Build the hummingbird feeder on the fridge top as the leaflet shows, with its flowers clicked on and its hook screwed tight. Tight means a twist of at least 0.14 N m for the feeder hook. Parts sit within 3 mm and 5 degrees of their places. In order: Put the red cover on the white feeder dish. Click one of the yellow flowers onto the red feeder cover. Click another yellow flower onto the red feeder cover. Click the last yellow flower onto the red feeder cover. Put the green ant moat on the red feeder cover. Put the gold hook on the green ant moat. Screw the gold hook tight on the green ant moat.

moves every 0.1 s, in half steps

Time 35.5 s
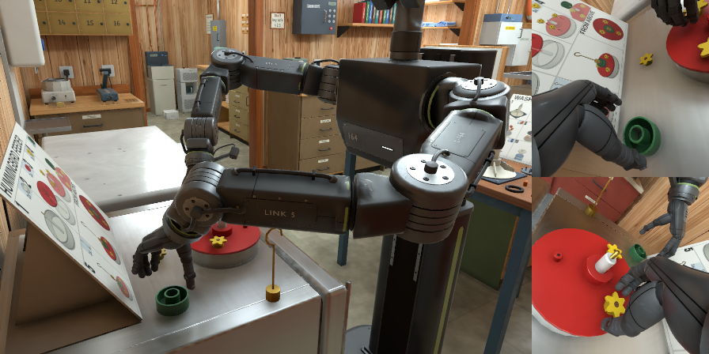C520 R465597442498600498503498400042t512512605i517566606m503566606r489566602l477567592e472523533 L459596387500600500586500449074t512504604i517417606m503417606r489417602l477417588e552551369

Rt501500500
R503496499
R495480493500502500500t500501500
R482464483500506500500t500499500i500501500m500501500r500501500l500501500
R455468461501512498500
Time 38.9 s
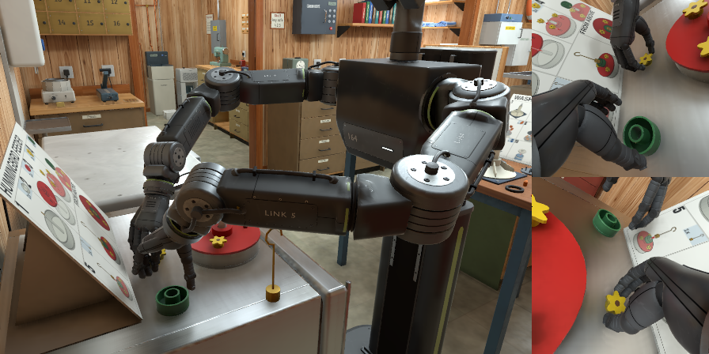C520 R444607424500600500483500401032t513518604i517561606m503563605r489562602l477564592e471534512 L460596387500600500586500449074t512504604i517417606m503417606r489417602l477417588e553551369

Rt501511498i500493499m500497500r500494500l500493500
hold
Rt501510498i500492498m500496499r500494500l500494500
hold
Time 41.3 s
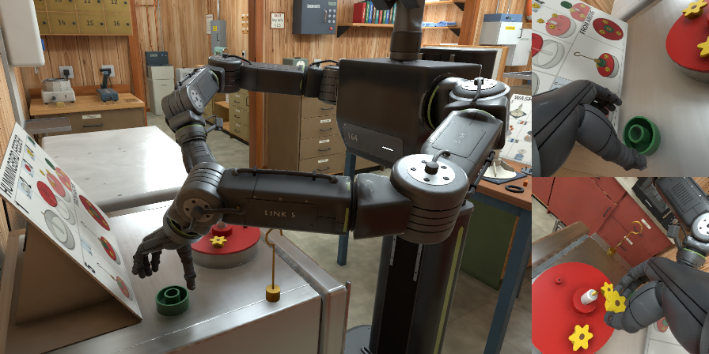C520 R471580435499600499552500415027t512520604i518559605m503561605r489555602l476557592e471526526 L460596387500600500586500449074t512504604i517417606m503417606r489417602l477417588e553551369

R568496526501448498500
R568496526501448498500t502511498
R566498525501450498500e499506493
R563516523501454498500
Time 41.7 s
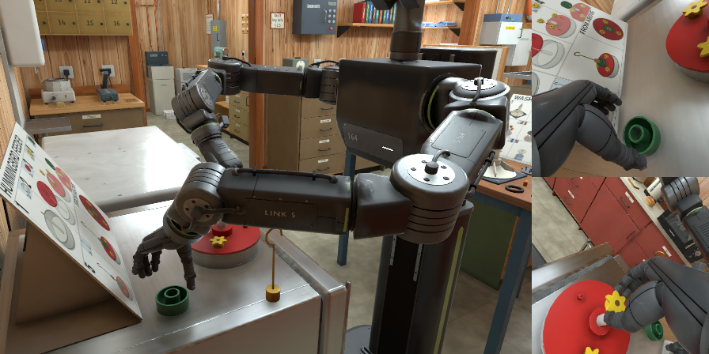C520 R481579439499600499574500432027t513520604i518559605m503561605r489555602l476557592e471527526 L460596387500600500586500449074t512504604i517417606m503417606r489417602l477417588e552551369

R557536520501458498500
R542554514501470498500
R525560509500482500500 L502498501
R511546504
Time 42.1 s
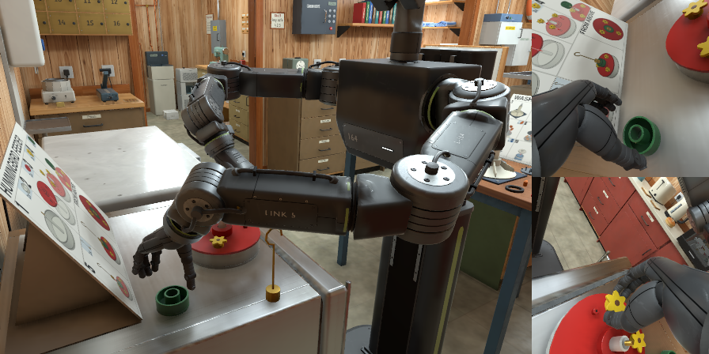C520 R488585441500600500584500446027t513520605i518559605m503561605r489555602l476557592e471531524 L460596387500600500586500449074t512504604i517417606m503417606r489417602l477417588e552551369

R505526503
hold
hold
hold
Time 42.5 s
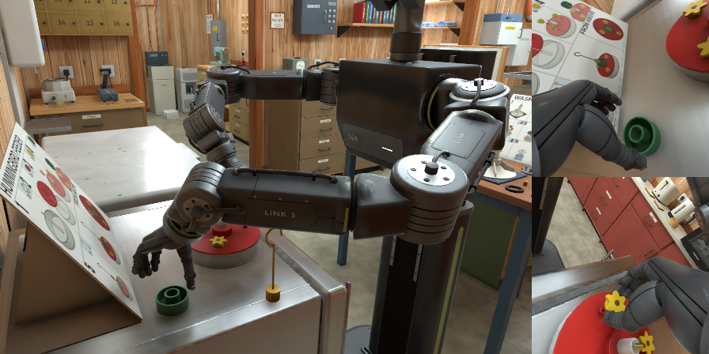C520 R489589441500600500585500448027t513520605i518559605m503561605r489555602l476557592e471533524 L460596387500600500586500449074t512504604i517417606m503417606r489417602l477417588e552551369

hold
R499514502500502500500t502517495i499489498m500495499
R498528503497504501500t502525491i499485496m500493498
R498534503t502526491i499484496e500510500
R501530503i500482495m501492498r500499500l501498500e500510496
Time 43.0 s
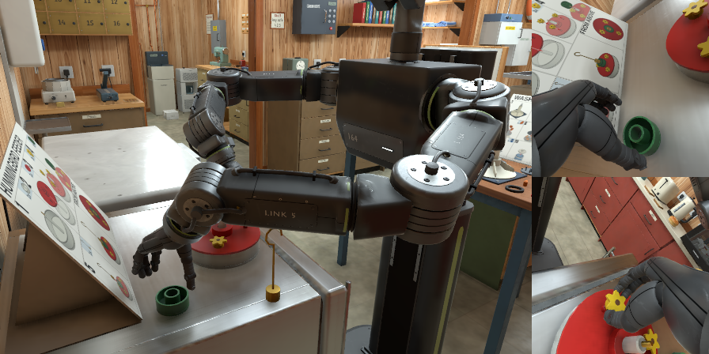C520 R488593441500600499585500447026t513522604i517560605m503560605r489555602l476557592e471535524 L460596387500600500586500449074t512504604i517417606m503417606r489417602l477417588e552551369

R501524503500502500500t502525491
R502522501
R502520501
R502518501
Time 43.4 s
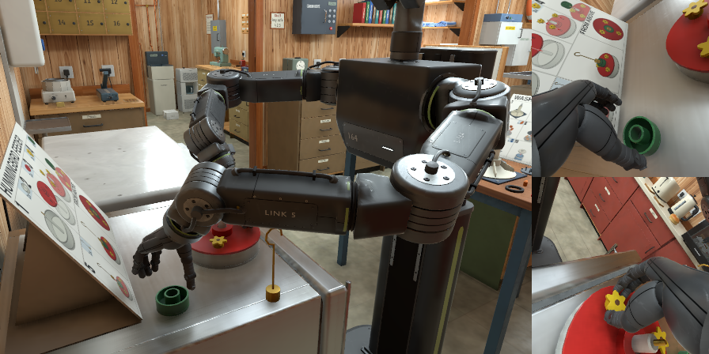C520 R488597441500600499584499446026t513522604i518559606m504561605r489554602l477555592e471536524 L460596387500600500586500449074t512504604i517417606m503417606r489417602l477417588e552551369

R502512501
hold
R502498501
R502486501t502521492m500492498r500502500l500502500
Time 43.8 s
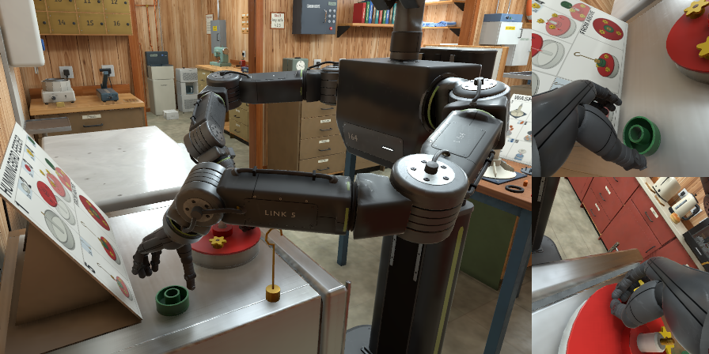C520 R488598441500600499584499446000t514540599i518546602m504554604r489554602l477555592e471537524 L460596387500600500586500449074t512504604i517417606m503417606r489417602l477417588e552551369

Rt500504499i500496500r500496500l500496500
Rt499496502i500500501m499498500
R502494501t499492503i500501501r500494500l500495500
Rt499491504i500504501m500500501r500503500l500503500
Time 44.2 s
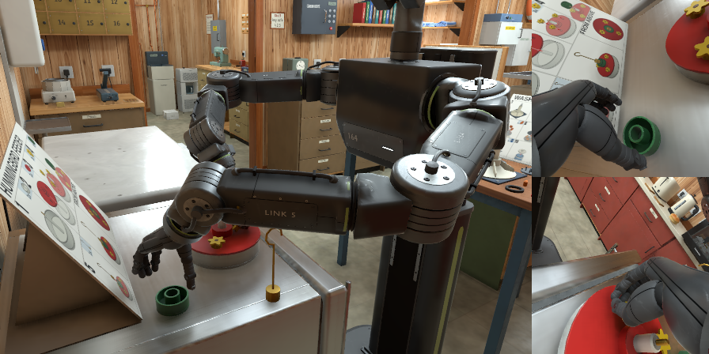C520 R488597441500600499584499446000t514538600i518547604m503552604r489550603l477551592e471536524 L460596387500600500586500449074t512504604i517417606m503417606r489417602l477417588e552551369

Rt499487504i500507502m500502502r500505500l500506500
Ri500506501m500502501
R502498501t500493501i500505500m500503500r500503500l500504500
R502488501t500495500i500505500m500504500r500504500l500504500
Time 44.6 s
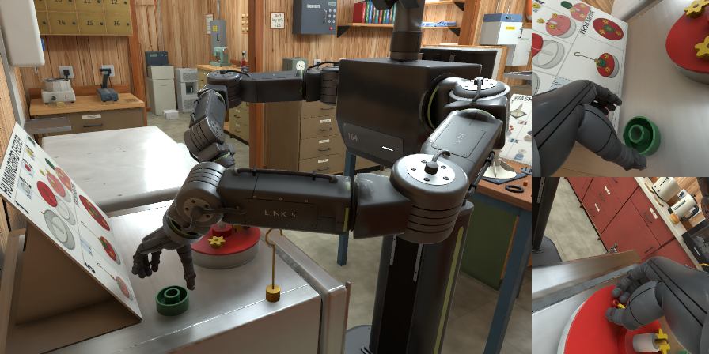C520 R488596441500600499584499446017t512524604i518554605m503555605r489555603l477557592e471536524 L460596387500600500586500449074t512504604i517417606m503417606r489417602l477417588e552551369

R502478501t500498500i500502500m500502500r500502500l500502500
R502464501t500497500i500503500m500503500r500503500l500503500
R504456497t500500501i500499500m500499500r500500499l500499500
R507450483500506500500i500499500m500499500l500499500
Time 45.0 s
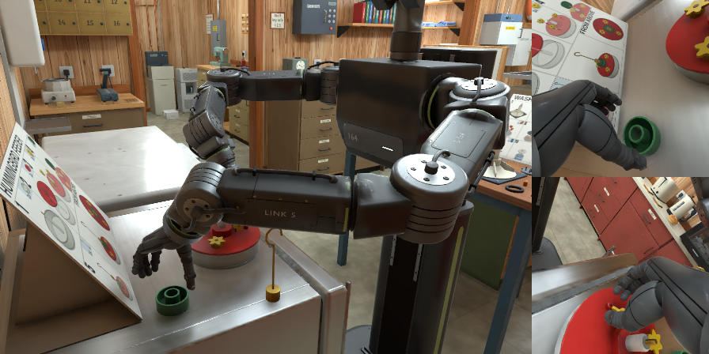C520 R488593441500600499584499446024t512522604i518558605m503558605r489558603l477560592e471534524 L460596387500600500586500449074t512504604i517417606m503417606r489417602l477417588e552551369

R510452469500512500500t500503500m500498500r500497500l500497500e499472477 Le496498503
R513460457502518501500t500505499i500499500
R511470456503518499500t501509498i500497500m500498500
R510482466t500501500i500501500m500501500
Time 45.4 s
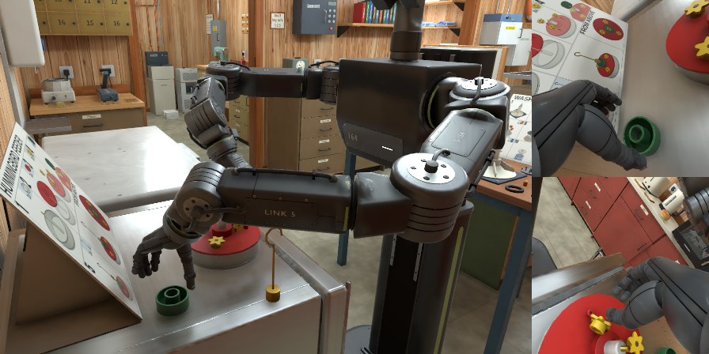C520 R489586437500600499581500441018t513525604i518556605m503556605r489555602l477557592e471530521 L460596387500600500586500449074t512504604i517417606m503417606r489417602l477417588e552550369

R505490482500508500500t500497500i500499500m500499500
hold
R503498499t500498500
hold
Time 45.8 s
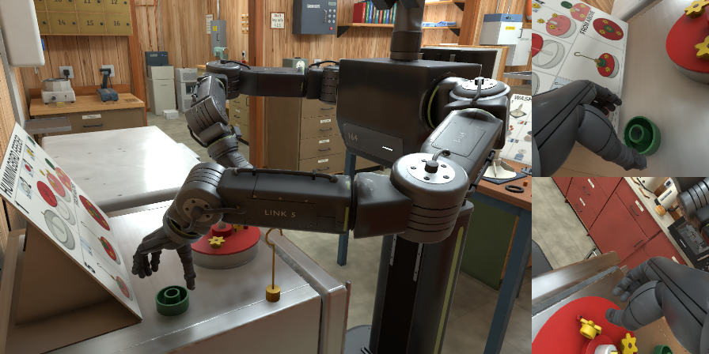C520 R490584433500600500578500437018t513524604i518555605m503555605r489555602l477557592e471529519 L460596387500600500586500449074t512504604i517417606m503417606r489417602l477417588e552550369

hold
R489510512t500496500i500504500m500504500r500504500l500503500
R477524521
R468536528500498500500t500495500i500505500m500505500r500506500l500505500
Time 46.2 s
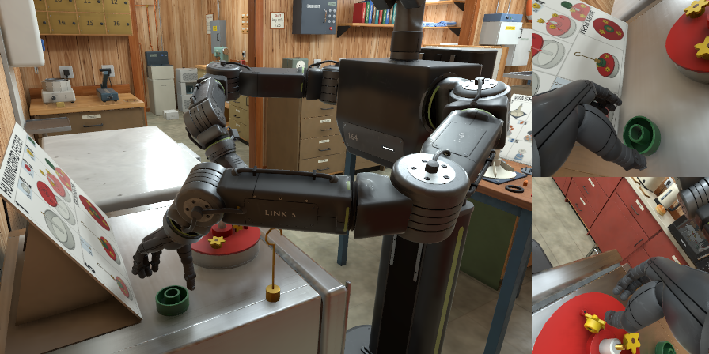C520 R488587435500600500578500437024t512521604i518558605m503558605r489558602l477559592e471530520 L460596387500600500586500449074t512504604i517417606m503417606r489417602l477417588e552550369

R472540526l500504500
R480540519i500502500
R490536510
R497532505
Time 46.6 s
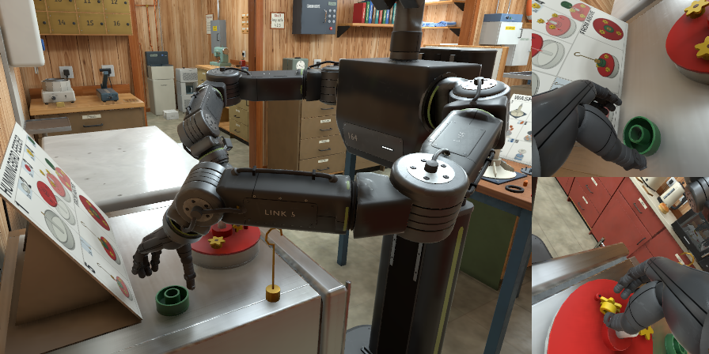C520 R484593438500600500578500438029t512519604i518560605m503560605r489561602l477563592e471534522 L460596387500600500586500449074t512504604i517417606m503417606r489417602l477417588e552550369

R502528501e500508496
hold
R502510501
hold
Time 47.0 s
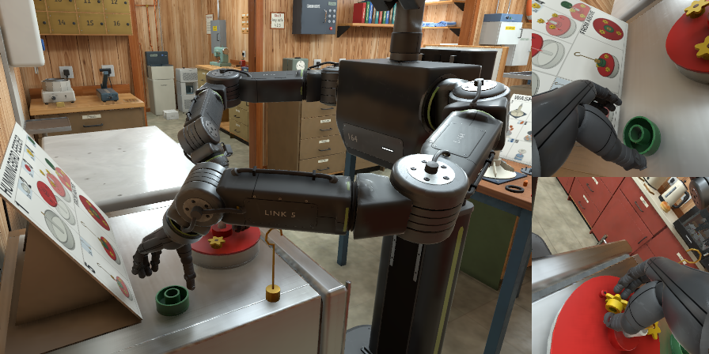C520 R484596438500600500578500438029t512519604i518560605m503560605r489562602l477563592e471535522 L460596387500600500586500449074t512504604i517417606m503417606r489417602l477417588e552551368

Rt500502500i500498500m500498500r500497500l500497500
Rt500505500i500496500m500495500r500495500l500495500
Ri500496500r500495500
Ri500496500m500496500r500496500l500496500
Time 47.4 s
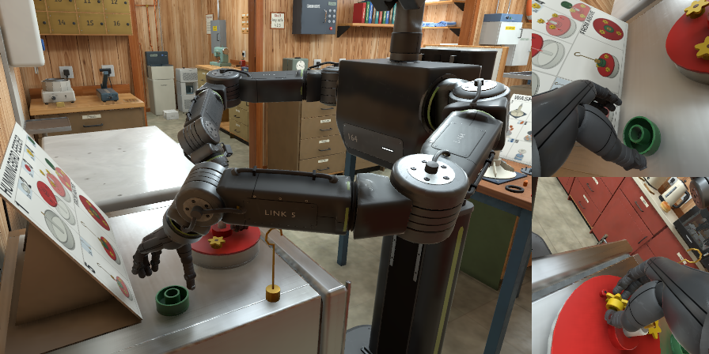C520 R484596438500600500578500438021t513523604i518557605m503556605r489557602l477558592e471535522 L460596387500600500586500449074t512504604i517417606m503417606r489417602l477417588e552551368

Rt500502500i500499500m500499500
Rt501506499i500497500m500499500
Rt500499500i499500500
Rt500503500i500497500m500498500
Rt500499501i500498500r500497500l500497500
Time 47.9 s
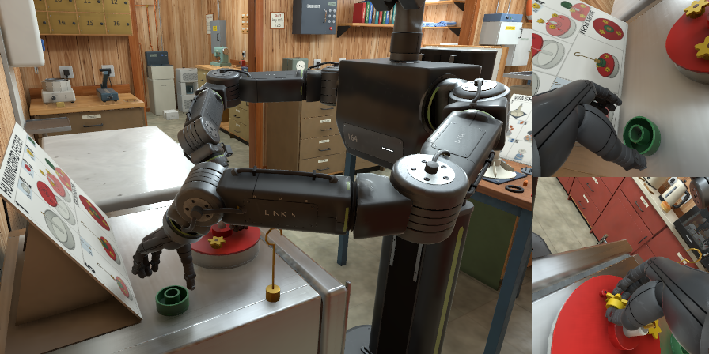C520 R484596438500600500578500438017t513525604i517554605m503554605r489555602l477556592e471535522 L460596387500600500586500449074t512504604i517417606m503417606r489417602l477417588e552551368

Rt500503500i500495500m500495500r500494500l500495500
Rt500504500i500495500l500495500
Rm500495500r500496500l500496500
Rt500502500i500499500m500499500r500497500
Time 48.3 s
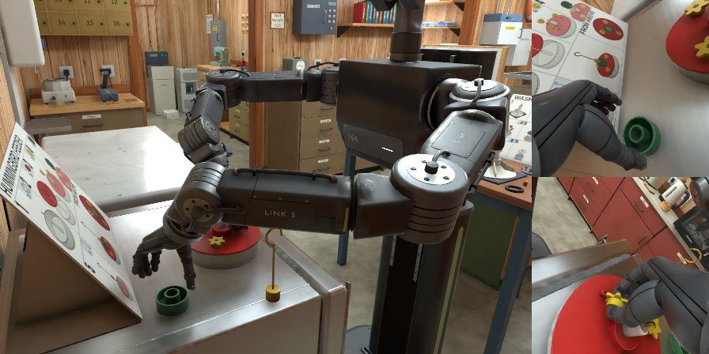C520 R484596438500600500578500438009t513528604i518550606m503550605r489549602l477551592e471535522 L460596387500600500586500449074t512504604i517417606m503417606r489417602l477417588e552551368

Rt500503499i500498499r500496500l500496500
Rt500506498i500496499m500499499
hold
Rt500507498i500495499m500497499r501498499l501497500
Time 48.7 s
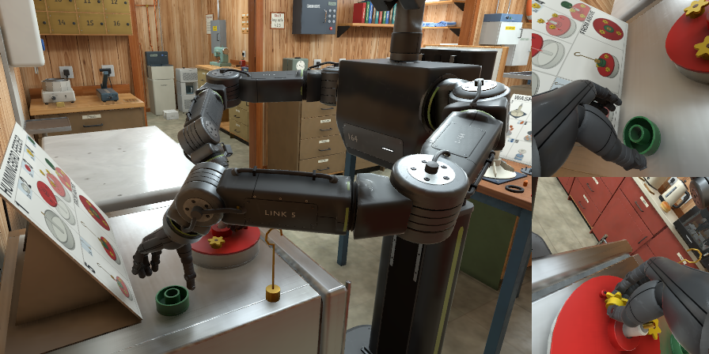C520 R484596438500600500578500438008t513529604i518550606m503550605r489546603l476547592e471535522 L460596387500600500586500449074t512504604i517417606m503417606r489417602l477417588e552551368

hold
R502494501
R502470501t501506498i499495498
R499442506r500499500
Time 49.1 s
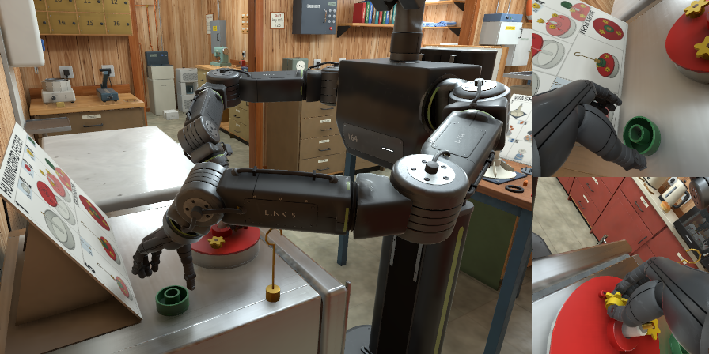C520 R484596438500600500578500438007t513529604i518549606m503549605r490546602l477545592e471535522 L460596387500600500586500449074t512504604i517417606m503417606r489417602l477417588e552551368

R486424524
R471424548
R451458576e506486567
R436500595e509504574
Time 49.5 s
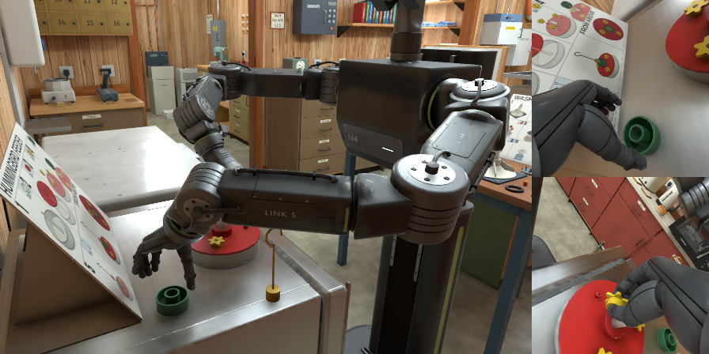C520 R480584443499600500578500438007t513530604i517549605m503549605r490545602l477545592e471531528 L460596387500600500586500449074t512504604i517417606m503417606r489417602l477417588e552550368

R429536607e512516578
R425554609e515524572
R426560608e518530567
R431560603500502500500e515530554
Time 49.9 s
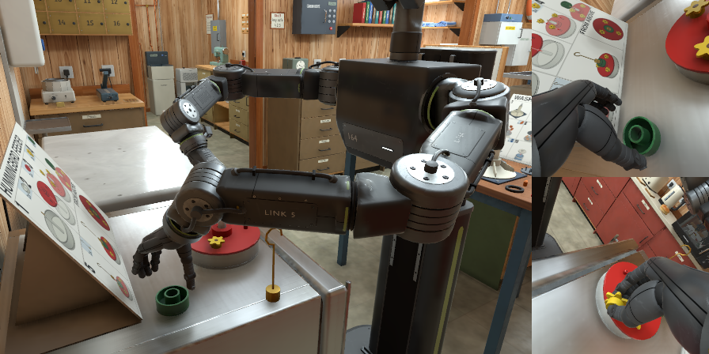C520 R469591460500600499578500438007t513530604i517549605m503549605r490545602l477545592e473534541 L460596387500600500586500449074t512504604i517417606m503417606r489417602l477417588e552550368

R448562581e512528536
R467562555e506524517
R484546528502500501500
hold
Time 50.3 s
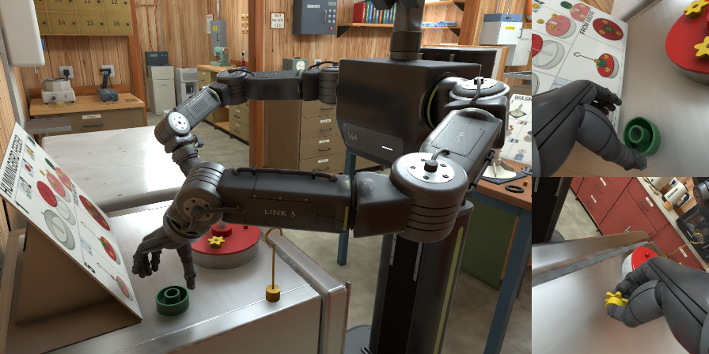C520 R462601471500600499578499437007t513530604i517549605m503549605r490545602l477545592e475537546 L460596387500600500586500449074t512504604i517417606m503417606r489417602l477417588e552550369

hold
hold
hold
hold
R500504500492500493500
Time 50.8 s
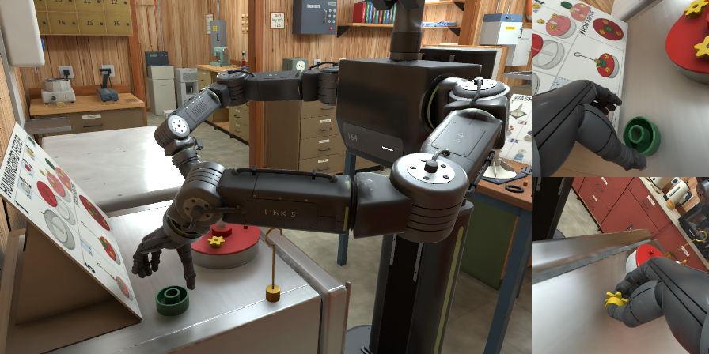C520 R461602471500600500578500437007t513530604i517549605m503549605r490545602l477545592e475538546 L460596387500600500586500449074t512504604i517417606m503417606r489417602l477417588e552550368

R499510502487500486500
R498514503482500479500
R500518504482500479500
R501516503485500485500
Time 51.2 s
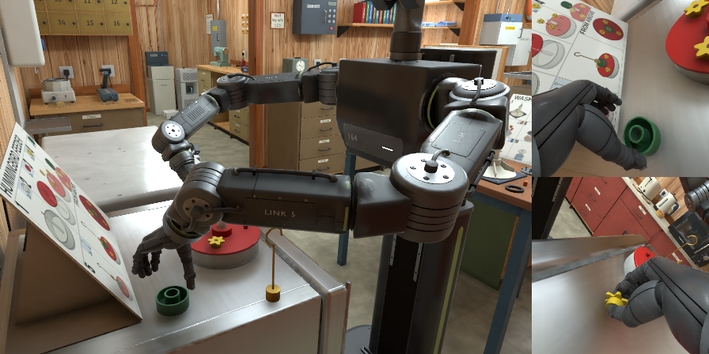C520 R461604471509599492577488438007t513530604i517549605m503549605r490545602l477545592e476541546 L460596387500600500586500449074t512504604i517417606m503417606r489417602l477417588e552550368

R502516501491500491500
hold
Rt500504499i500496499r500499500
R499500502t500501500i500499500m500499500
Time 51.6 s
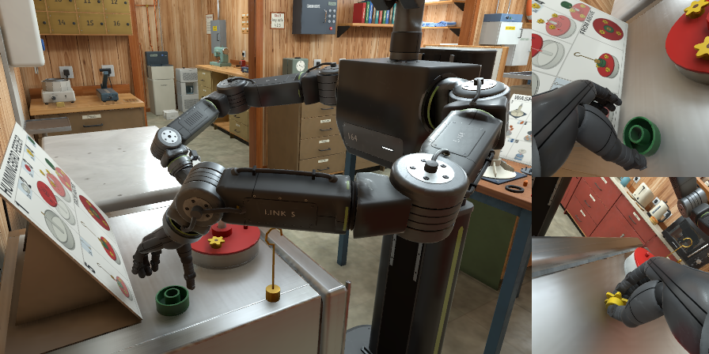C520 R461606471513598488577482438007t513530604i517549605m503549605r490545602l477545592e476544546 L460596387500600500586500449074t512504604i517417606m503417606r489417602l477417588e552550368

R498498503502500501500t500499500i500501500m500501500r500501500
R494494506507502508500t500499500i500501500m500502500r500502500l500502500
R492492507512504516500t500501500i500499500m500500499r500501500l500501500
R491490509518506521500t500499500i500500499m500501500r500501500l500501500
